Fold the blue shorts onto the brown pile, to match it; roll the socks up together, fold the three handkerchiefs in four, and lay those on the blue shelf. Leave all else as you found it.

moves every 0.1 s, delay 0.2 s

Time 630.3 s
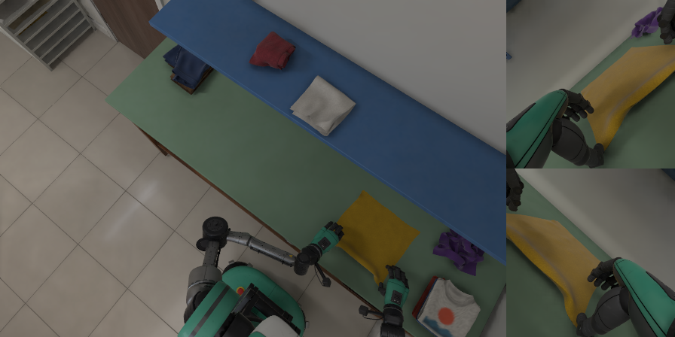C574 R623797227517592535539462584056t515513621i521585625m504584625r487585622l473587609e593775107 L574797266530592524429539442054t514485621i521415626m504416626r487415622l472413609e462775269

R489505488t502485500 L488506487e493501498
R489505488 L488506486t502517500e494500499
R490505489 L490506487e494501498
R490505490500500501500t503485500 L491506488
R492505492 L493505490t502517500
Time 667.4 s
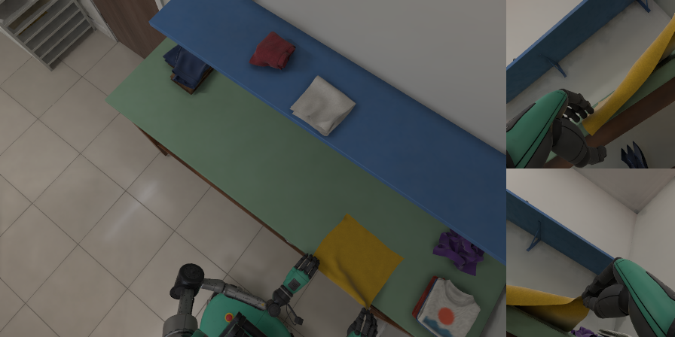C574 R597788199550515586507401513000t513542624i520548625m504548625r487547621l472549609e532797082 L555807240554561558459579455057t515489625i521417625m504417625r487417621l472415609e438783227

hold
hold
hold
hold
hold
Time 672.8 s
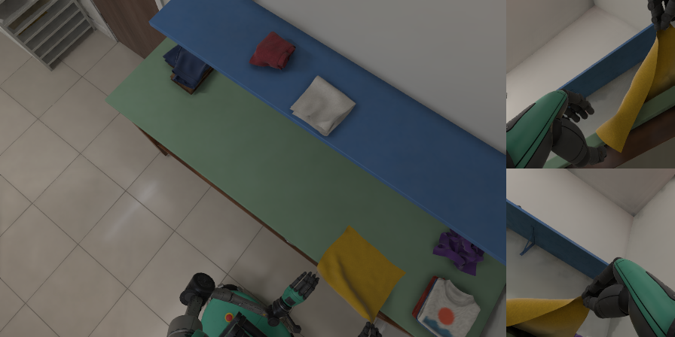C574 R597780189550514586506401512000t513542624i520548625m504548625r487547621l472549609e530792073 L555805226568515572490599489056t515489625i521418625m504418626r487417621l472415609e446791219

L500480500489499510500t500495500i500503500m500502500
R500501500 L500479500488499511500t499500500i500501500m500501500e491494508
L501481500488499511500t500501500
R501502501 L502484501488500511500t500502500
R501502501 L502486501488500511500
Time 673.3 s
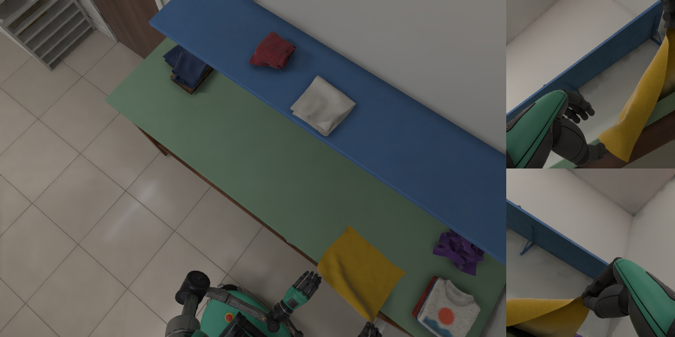C574 R597780189550513586506401512000t513542624i520548625m504548625r487547621l472549609e530792073 L555798226563535569477594474048t515484625i521421625m504421626r487420621l472418609e442789221

R500502501 L502488502488500511500
R500502501500500501500 L504488503488499511500
R501503501 L506489506488499511500
R501504500 L507490507487500511500
R501504500 L508491509487500511500e515494507
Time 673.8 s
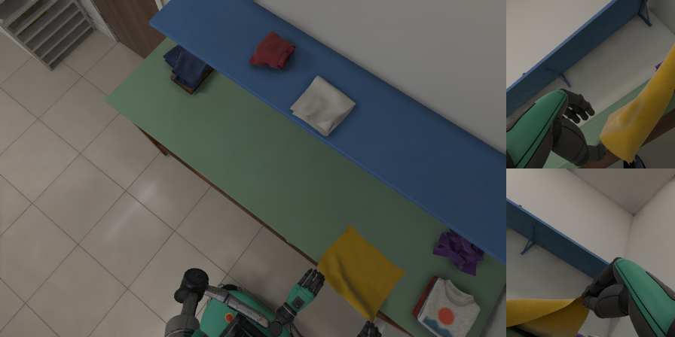C574 R597781189550514586507401512000t513542624i520548625m504548625r487547621l472549609e530793073 L556792227553561559459579454050t515486625i521421625m504421626r487420621l472418609e442788223

R500504501 L509492509488499511500e518494507
R500504501 L509493510488499511500e520494506
R500505501 L510494510487500511500e521494505
R501505501 L510494511487500511500e522493505
R501506501 L510496512488499511500
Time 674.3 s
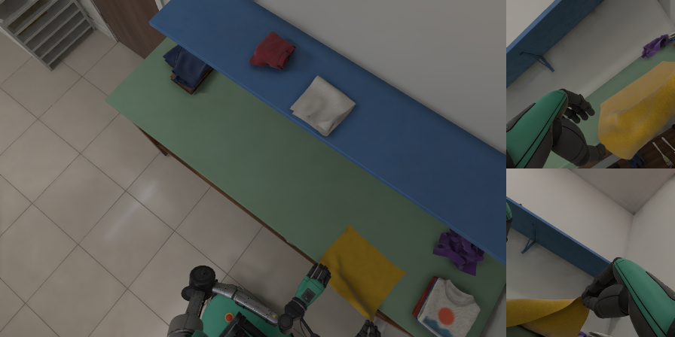C574 R598783190550514586507401512000t513542624i520548625m504548625r487547621l472549609e531793074 L560789231536584541445555437050t515486625i521421625m504421626r487420621l472418609e453785226

R501506501 L510498512488499511500
R501506501 L510499512487500511500
R501506501 L511500513487500511500
R501507500 L512502514488500511500
R502507501 L512504515488500511500
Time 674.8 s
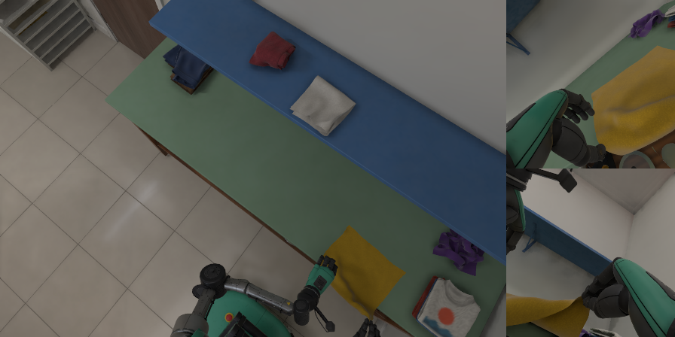C574 R598786190550514586507401512000t513542624i520548625m504548625r487547621l472549609e531793075 L565788235519595523437530428050t515486625i521421625m504421626r487420621l472418609e462782227

R502508501 L512506515487500510500
R502508501500499500500 L511509513487500510500e520482506
R501508501 L509510511488500510500e517479509
R501507501 L506511508492500508500e512486506
R501506502 L503513504495500504500e506496501
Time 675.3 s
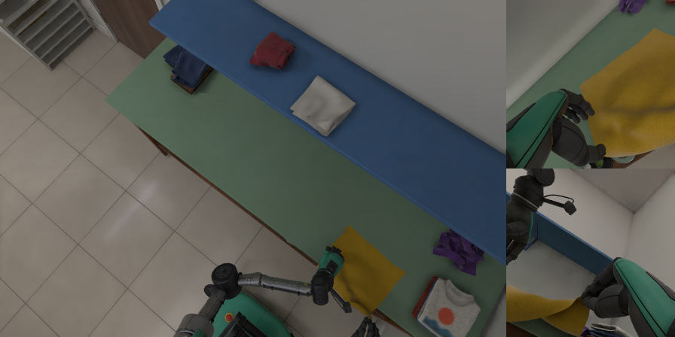C574 R599791191549514586507401512000t513542624i520548625m504548625r487547621l472549609e533794076 L570791242498600498434497425050t515486625i521421625m504421626r487420621l472418609e476772229

R501504501 L501514502
R500502501 L500511501
L500507500
hold
hold
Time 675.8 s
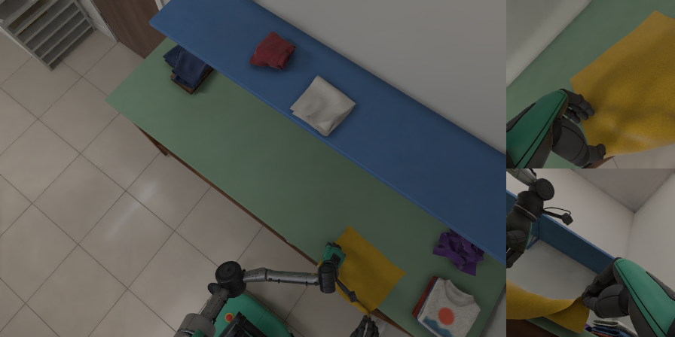C574 R600793191549514586507401512000t513542624i520548625m504548625r487547621l472549609e533795077 L572797243492599491434488425050t515486625i521421625m504421626r487420621l472418609e477772229

hold
L500501500m500499500
L500502500
L500503502
L501503505
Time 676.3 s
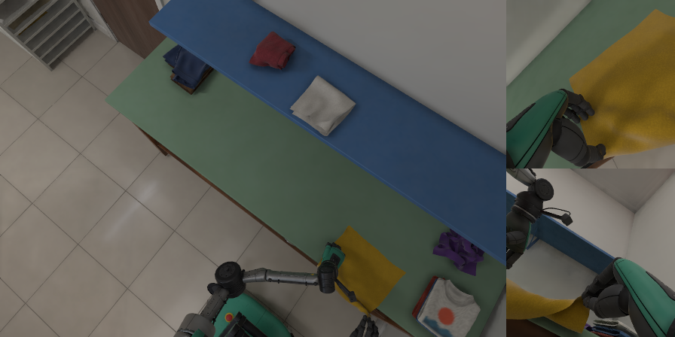C574 R600793191549514586507401512000t513542624i520548625m504548625r487547621l472549609e533795077 L572798243493599491435489425050t515486625i521421625m504421625r487420621l472418609e477772229

L502503508i500499500m499498500
L503503510i499497500
L502503510m499496501
L502503510i499494501
L502503510i500493501m500495501
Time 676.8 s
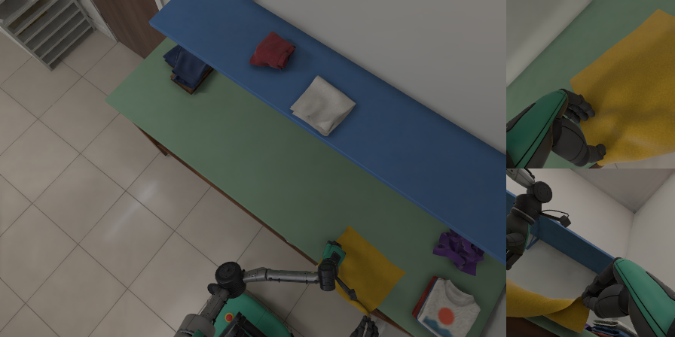C574 R600793191549514586507401512000t513542624i520548625m504548625r487547621l472549609e533795077 L573798245493599491434489425047t515486625i521424625m504423624r487420621l472418609e477772229

L502503510
L502503510i500492501m500494501
L503503510i500491501
L503503509
L502504509i500491500m500496501
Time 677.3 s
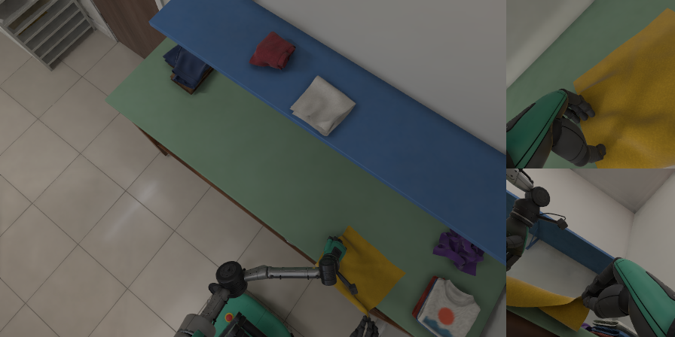C574 R600793191549514586507401512000t513542624i520548625m504548625r487547621l472549609e533795077 L574798250493599491434489425049t515486625i521424625m504421625r487420621l472418609e478771230

L502504509i500491500
L502503509i500490500
L502503508
L501503507
L500503505m500497501
